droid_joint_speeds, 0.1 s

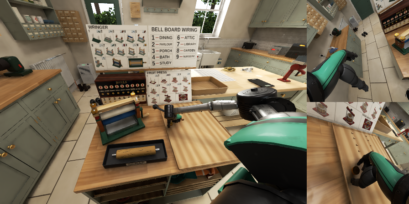R joints 74 66 -103 100 -141 76 -63, 457 -405 21, 1 0 -100, 43 -90 0, 32, tips 15 14 124, 15 79 125, 6 44 74, -10 40 66, -21 39 60. L joints 7 120 24 105 113 -74 26, 419 338 505, 0 0 -100, -100 0 0, 96, tips 15 12 123, 21 -106 124, 4 -106 125, -13 -107 122, -28 -104 102. Torso joints 362. Base. Head -29 35. Camera 89 -43 575, 70 -40 -59, -49 -87 1

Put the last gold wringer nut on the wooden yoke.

[0.00, 0.01, 0.00, 0.01, 0.00, 0.00, 0.01, 0.72, 0.000, 0.031, 0.000, 0.000, -0.026, 0.000, 0.000, 0.000, 0.000, 0.000, 0.000, 0.000, 0.000, 0.000, 0.000, 0.01, -0.01, 0.00, 0.01, 0.00, -0.01, 0.00, 0.00, 0.000, 0.000, 0.000, 0.000, 0.000, 0.000, 0.000, 0.000, 0.000, 0.000, 0.000, 0.000, 0.000, 0.000, 0.000, 0.000, 0.000, 0.000, 0.00, 0.00, 0.00]
